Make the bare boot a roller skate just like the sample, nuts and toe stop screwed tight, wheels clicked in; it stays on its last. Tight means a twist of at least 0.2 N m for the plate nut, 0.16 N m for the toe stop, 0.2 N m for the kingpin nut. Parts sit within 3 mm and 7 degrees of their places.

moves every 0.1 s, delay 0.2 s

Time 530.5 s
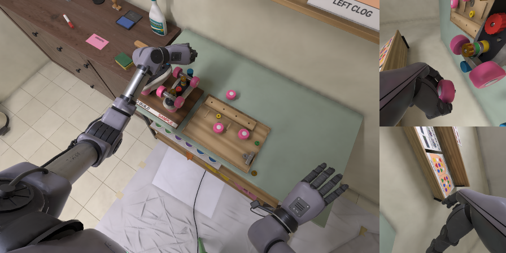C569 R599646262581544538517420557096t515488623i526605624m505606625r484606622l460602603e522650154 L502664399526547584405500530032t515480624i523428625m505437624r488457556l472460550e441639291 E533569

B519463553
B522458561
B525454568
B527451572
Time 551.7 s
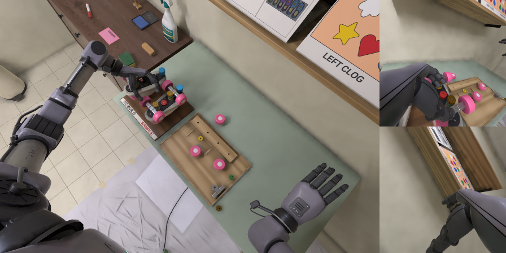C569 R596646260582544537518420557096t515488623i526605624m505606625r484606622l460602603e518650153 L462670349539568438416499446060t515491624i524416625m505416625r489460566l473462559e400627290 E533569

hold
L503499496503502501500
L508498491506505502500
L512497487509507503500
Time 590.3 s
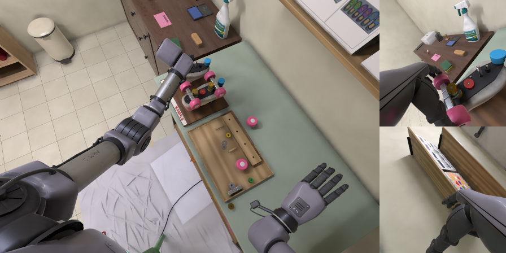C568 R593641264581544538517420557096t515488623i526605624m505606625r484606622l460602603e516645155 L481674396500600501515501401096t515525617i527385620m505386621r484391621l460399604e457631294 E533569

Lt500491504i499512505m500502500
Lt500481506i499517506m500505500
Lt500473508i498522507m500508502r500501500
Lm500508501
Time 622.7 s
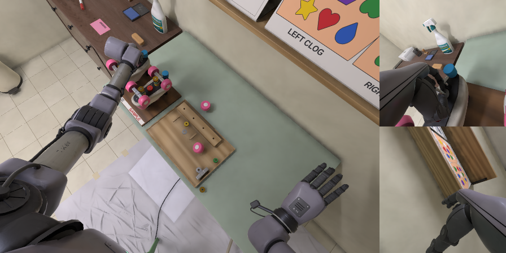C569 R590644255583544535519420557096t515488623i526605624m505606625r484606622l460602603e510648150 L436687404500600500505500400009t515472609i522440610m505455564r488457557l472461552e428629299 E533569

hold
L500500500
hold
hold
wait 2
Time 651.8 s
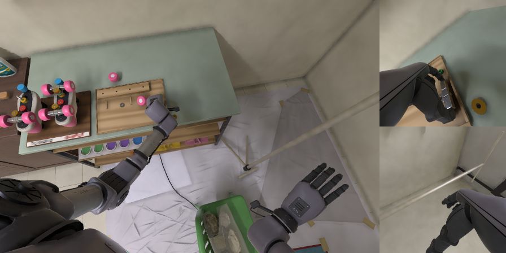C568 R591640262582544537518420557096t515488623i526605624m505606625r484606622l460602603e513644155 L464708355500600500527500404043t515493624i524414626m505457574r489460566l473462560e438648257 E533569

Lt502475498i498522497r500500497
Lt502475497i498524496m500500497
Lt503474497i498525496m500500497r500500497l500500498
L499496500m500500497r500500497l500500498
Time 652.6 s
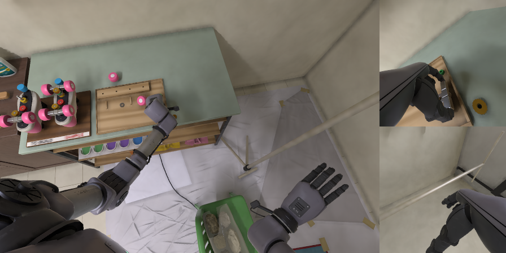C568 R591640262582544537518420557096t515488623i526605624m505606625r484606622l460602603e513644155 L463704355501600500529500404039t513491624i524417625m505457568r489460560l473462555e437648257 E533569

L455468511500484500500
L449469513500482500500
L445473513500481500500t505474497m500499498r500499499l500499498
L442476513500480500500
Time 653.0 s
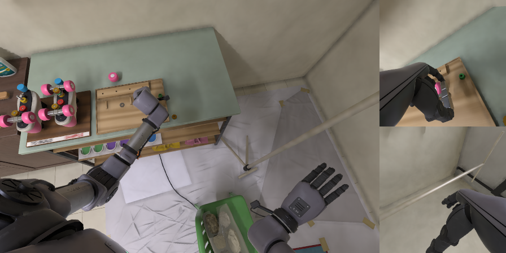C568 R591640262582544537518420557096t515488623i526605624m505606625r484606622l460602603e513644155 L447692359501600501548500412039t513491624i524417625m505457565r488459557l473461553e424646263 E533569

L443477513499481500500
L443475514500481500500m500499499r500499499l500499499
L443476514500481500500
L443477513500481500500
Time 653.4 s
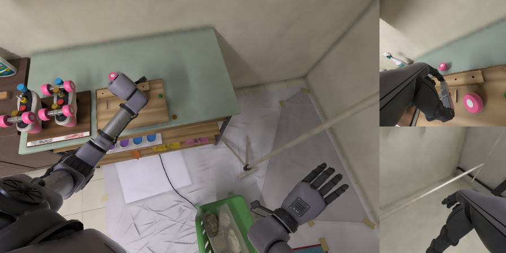C568 R591640262582544537518420557096t515488623i526605624m505606625r484606622l460602603e513644154 L422681365502600501571500430040t515491624i524417625m505456563r488458557l472460551e404638272 E533569

L442476513500481500500
L443476513500481501500
L443476513500481501500
L448478513501483500500
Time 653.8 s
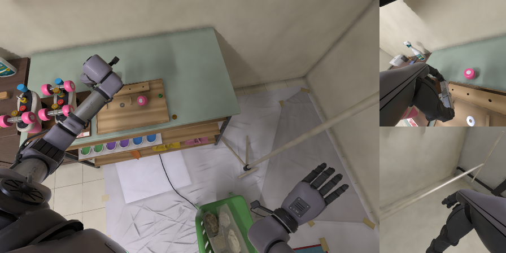C568 R591640262582544537518420557096t515488623i526605624m505606625r484606622l460602603e513644154 L397671371502600502588499453040t515491624i524417625m505455562r488457556l472460550e388623281 E533569

L456481511501486500500
L467486507500489500500
L478490505500492501500
L487494503500495501500
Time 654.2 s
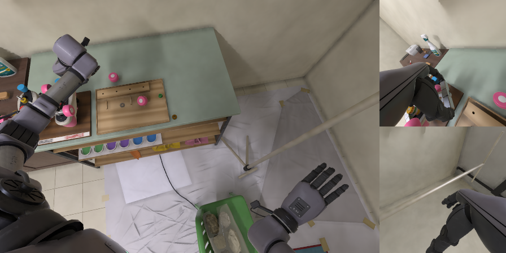C568 R591640262582544537518420557096t515488623i526605624m505606625r484606622l460602603e513644154 L375662376501600503597499476040t515491624i524417625m505455562r488457556l472460550e381612287 E533569

L495498501
hold
hold
hold
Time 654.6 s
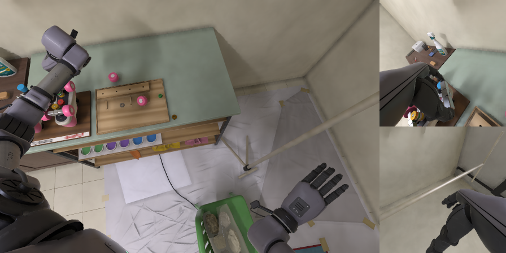C568 R591640262582544537518420557096t515488623i526605624m505606625r484606622l460602603e513644155 L370660377501600503598500482040t515491624i524417625m505455562r488457556l472460550e381611289 E533569

hold
B501500501
B506500508
B515501520
B526503535
B537505548
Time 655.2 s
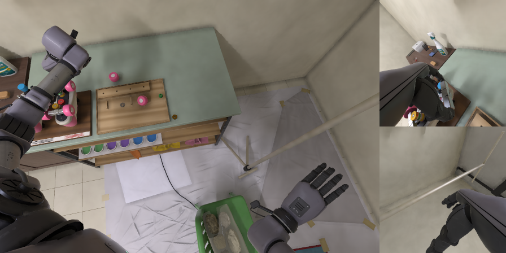C568 R591640264581544538517420557096t515488623i526605624m505606625r484606622l460602603e516644158 L369660376501600503599500483040t515491624i524417625m505455562r488457556l472460550e381611289 E533569

B544506558
B549506565
B552507570
B553507571
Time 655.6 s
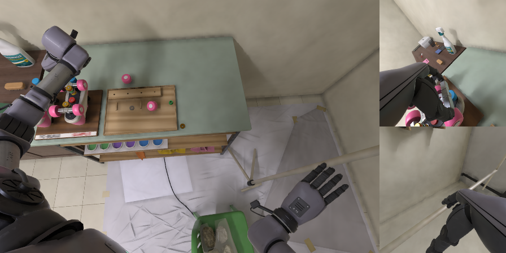C569 R589642271580544541515420558096t515488623i526605624m505606625r484606622l460602603e519647164 L362663374501600503599500487040t515491624i524417625m505455562r488457556l472460550e377614287 E533569

B553507572
B548506565
B542505556
B535504547
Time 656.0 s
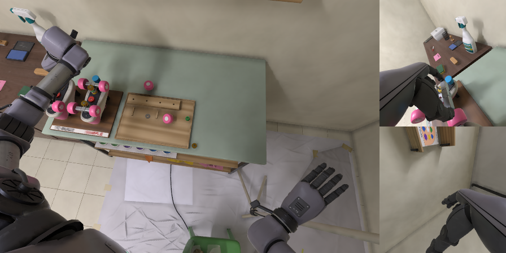C569 R592644273580544541515420558096t515488623i526605624m505606625r484606622l460602603e521648165 L366664377501600503599500487040t515491624i524417625m505455562r488457556l472460550e380615289 E533569

B526503535
B515502521
hold
hold
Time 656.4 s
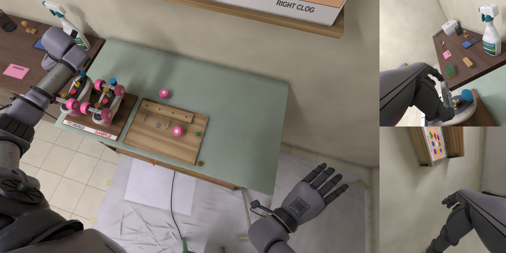C569 R592643266581544538517420557096t515488623i526605624m505606625r484606622l460602603e516648158 L370664378501600503599500483040t515491624i524417625m505455562r488457556l472460550e381615289 E533569

hold
hold
hold
hold
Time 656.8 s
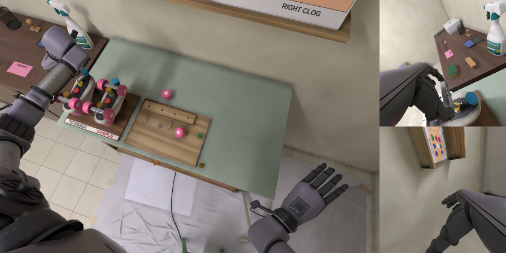C569 R591642260583544535519420557096t515488623i526605624m505606625r484606622l460602603e511646155 L373663380501600503598500479040t515491624i524417625m505455562r488457556l472460550e382614291 E533569

L503504502
L507508504500501500500
L509509504
L507508503
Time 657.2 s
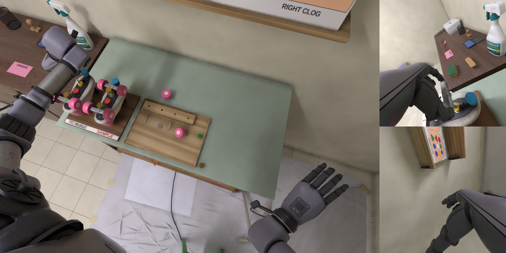C569 R591642260583544535519420557096t515488623i526605624m505606625r484606622l460602603e511646155 L374664381501600503598500479040t515491624i524417625m505455562r488457556l472460550e384616292 E533569

L504505502t505475497
hold
hold
hold
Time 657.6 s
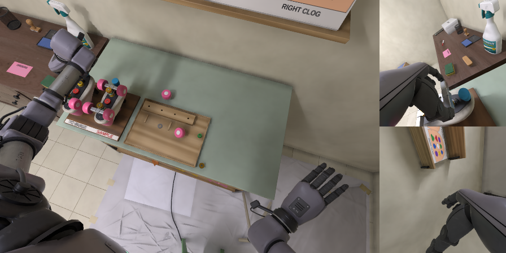C569 R591642260583544535519420557096t515488623i526605624m505606625r484606622l460602603e511646155 L376667381501600503598500479040t515491625i524417625m505455562r488457556l472460550e388619292 E533569

L500502500501503500500
L500505499502505500500
L500506499
L500505500501502500500
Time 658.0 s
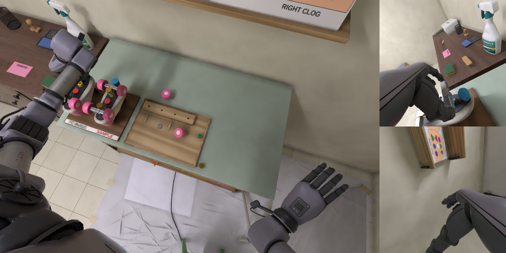C569 R591642260583544535519420557096t515488623i526605624m505606625r484606622l460602603e511646155 L376668382501600504597500476040t516491625i524417625m505455562r488457556l472460550e386619291 E533569

L500504501t502474496
L499503500
L500503500
L500503500
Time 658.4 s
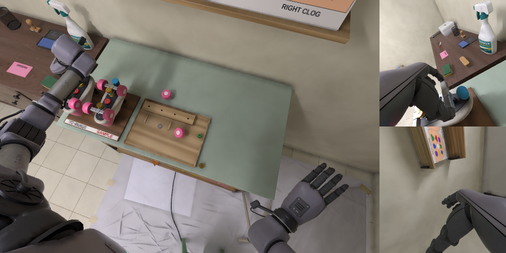C569 R591642260583544535519420557096t515488623i526605624m505606625r484606622l460602603e511646155 L376670381501600505596501473040t516491624i524417625m505455562r488457556l472460550e386619290 E533569

L500504500
L500504500
L500504500
L500504500
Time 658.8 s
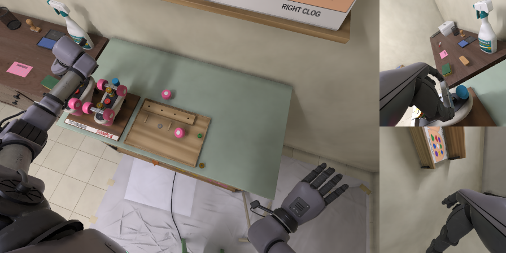C569 R591642260583544535519420557096t515488623i526605624m505606625r484606622l460602603e511646155 L376671381501600505596501473040t515490624i524417625m505455562r488457556l472460550e387620290 E533569

hold
hold
hold
L500500500
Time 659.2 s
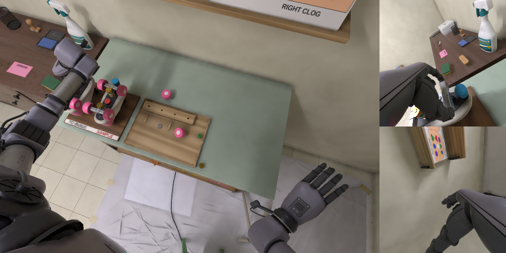C569 R591642260583544535519420557096t515488623i526605624m505606625r484606622l460602603e511646155 L376673381501600505596501473040t515490624i524417625m505455562r488457556l472460550e388621290 E533569

L500502500
L500504500
L500504500
L500504500
L500504500
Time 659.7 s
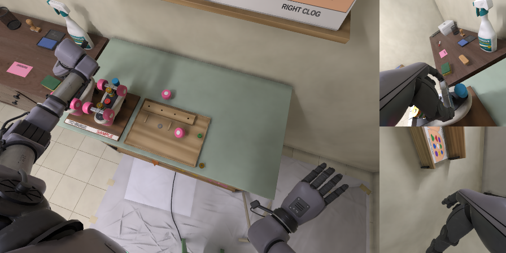C569 R591642260583544535519420557096t515488623i526605624m505606625r484606622l460602603e511646155 L376674381501600505596501473040t515490624i524417625m505455562r488457556l472460550e388621290 E533569

L500504500
L500503500
L500504500
L500504501
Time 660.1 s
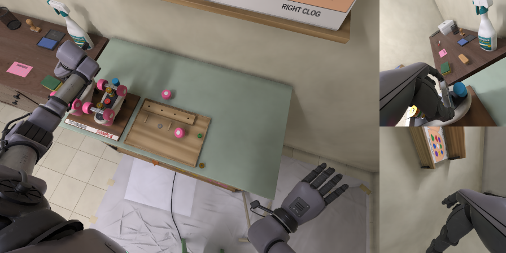C569 R591642260583544535519420557096t515488623i526605624m505606625r484606622l460602603e511646155 L376676381501600505596501473040t515490624i524417625m505455562r488457556l472460550e389622290 E533569

L500505500
L500504500
L500503500
hold
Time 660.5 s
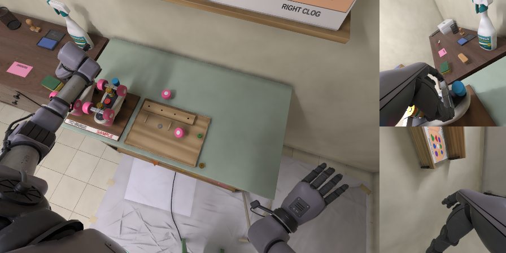C569 R591642260583544535519420557096t515488623i526605624m505606625r484606622l460602603e511646155 L376678381501600505596500473040t515490624i524417625m505455562r488457556l472460550e390623290 E533569

L500501500
hold
hold
hold
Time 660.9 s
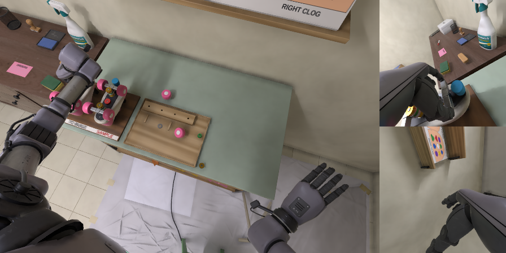C569 R591642260583544535519420557096t515488623i526605624m505606625r484606622l460602603e511646155 L376678382501600505596501473040t515490624i524417625m505455562r488457556l472460550e391624290 E533569

hold
L500501499
hold
hold
Lt503481498i498519498
Lt501494500i499507500
Lt500501500i500499500
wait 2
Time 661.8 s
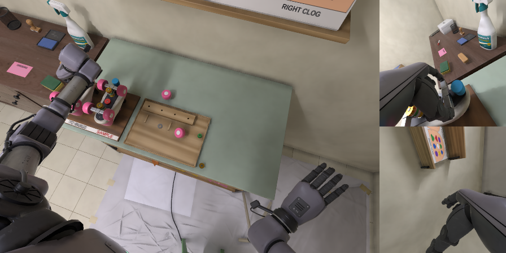C569 R591642260583544535519420557096t515488623i526605624m505606625r484606622l460602603e511646155 L376678381501600505596501473042t515492624i524415626m505455562r488457556l472460550e391624290 E533569

Lt500501500i500499500
Lt500502500i500498500
Lt500507500i500494500m500501503r500501503l500501502
Lt500509500i501490500m500502507r500502506l501502505
Li501493500m500502508r500502508l501502506
Lt500503500i500497500m500501507l500502505
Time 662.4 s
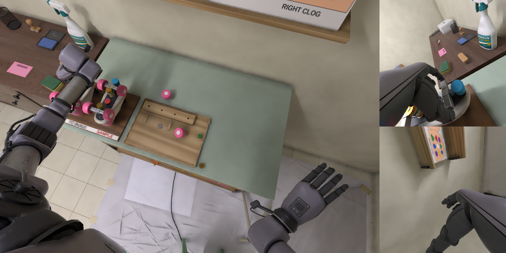C569 R591642260583544535519420557096t515488623i526605624m505606625r484606622l460602603e511646155 L376678381501600505596501473049t515497624i524410626m505456564r488458557l472460552e391624290 E533569

Lm500500505r500501504l500501504
Li500501500
Lr500500502l500500502
L500498500
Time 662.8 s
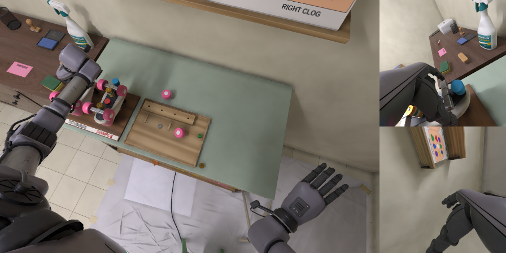C569 R591642260583544535519420557096t515488623i526605624m505606625r484606622l460602603e511646155 L376678381501600505596501473056t515501624i525405626m505457573r489460565l473463558e391624290 E533569

L500493500m500500501
L500488500
L500486500
L501488500
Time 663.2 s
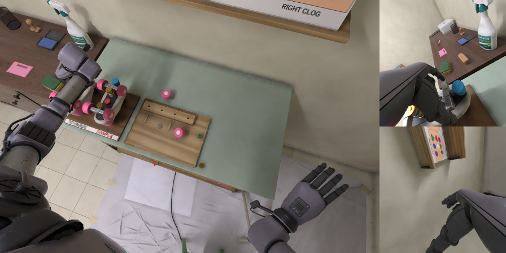C569 R591642260583544535519420557096t515488623i526605624m505606625r484606622l460602603e511646155 L376676381501600505596501473055t515501624i525406626m505457574r489460566l473463559e389622290 E533569

L501493500
L500498500
hold
hold
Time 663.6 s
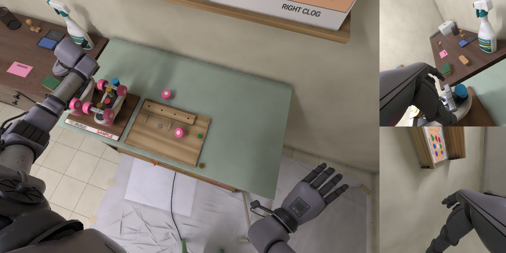C569 R591642260583544535519420557096t515488623i526605624m505606625r484606622l460602603e511646155 L376672381501600505596501473055t515501624i525406626m505457574r489460566l473463559e387621290 E533569

hold
hold
L500499500
L499499501
hold
L500500500
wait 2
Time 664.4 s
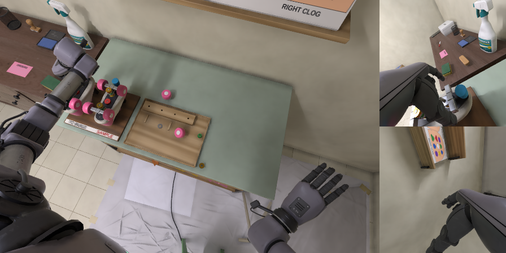C569 R591642260583544535519420557096t515488623i526605624m505606625r484606622l460602603e511646155 L376672381501600505596501473055t515501624i525406626m505457574r489460566l473463559e387620290 E533569

Li500499500
Lt500503500i500497500
Lt501507500i501493500
Lt501509499i501491499
Lt501507499
Lt500504499
hold
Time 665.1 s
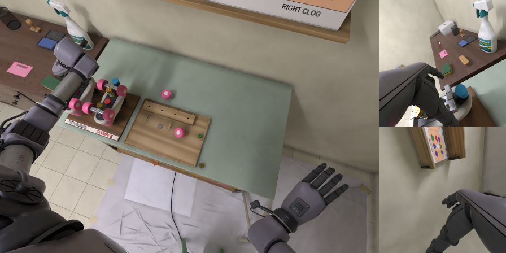C569 R591642260583544535519420557096t515488623i526605624m505606625r484606622l460602603e511646155 L376672381501600505596501473070t515511623i526396625m505457574r489460566l473463559e387620290 E533569

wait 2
L505500498500504500500t500497501i499507501
L510499496500508500500t500493501i499510501
L517499493500513500500t500490501i499512500
L523498491500517500500t500489500i499510497
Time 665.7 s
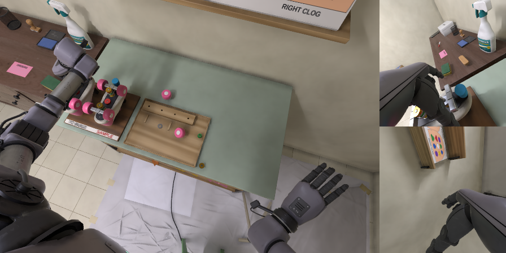C569 R591642260583544535519420557096t515488623i526605624m505606625r484606622l460602603e511646155 L378672381501600505595501469067t515511624i525400625m505457574r489460566l473463559e385620288 E533569

L528498488500522500500t499490498i499510492
L533498486499526500500t500489493i500510489
L535498485499527500500t500489488i499510487
L537498486500528500500t500490486i499509491
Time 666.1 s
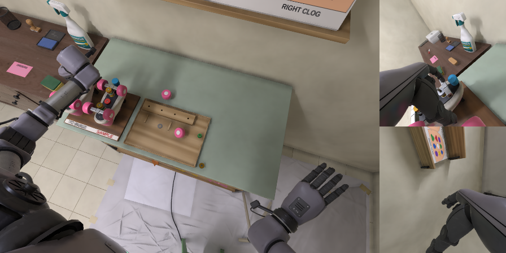C569 R591642260583544535519420557096t515488623i526605624m505606625r484606622l460602603e511646155 L388671376501600505582502443046t515497623i524416620m505457574r489460566l473463559e377616281 E533569

L537497486500528499500t500490491i499510496
L536497485499527499500t500490495i500503499
L536497486499527500500t500495499i499504500
L536498486499528500500t500497499
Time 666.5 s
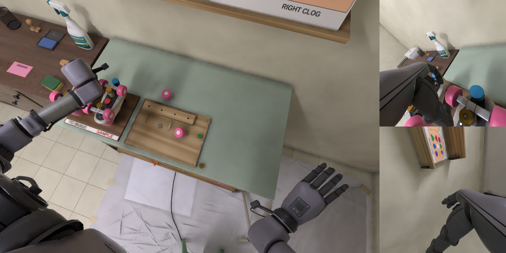C569 R591642260583544535519420557096t515488623i526605624m505606625r484606622l460602603e511646155 L404670369502600503552502415026t515483609i523428610m505457574r489460566l473463559e369610277 E533569

L537498485500529500500t500499500i500501500
L536498486500528499500t501497499i500503499m500500499r500500499l500500499
L537499486499528499500t500501500i500501500m500499500r500501500l500499500
L537499485499528500500t500499500r500501500l500500501
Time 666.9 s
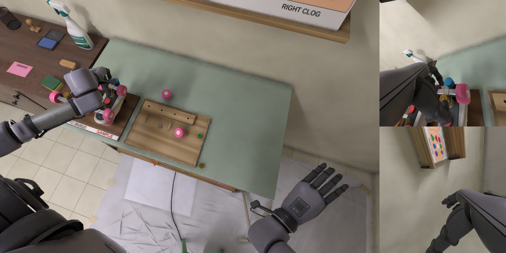C569 R591642260583544535519420557096t515488623i526605624m505606625r484606622l460602603e511646155 L420669362502600502512502401020t515478608i523430610m505457574r489460566l473463559e367608275 E533569

L537500485500528500500t500495499i500505499m500500499r500500499l500500499
L536500486500527500500t500499500i500500501m500501500r500499500l500501500
L537500486500528500500i500499500m500501500
L537500486500528500500t500502501m500500501r500500501l500500501
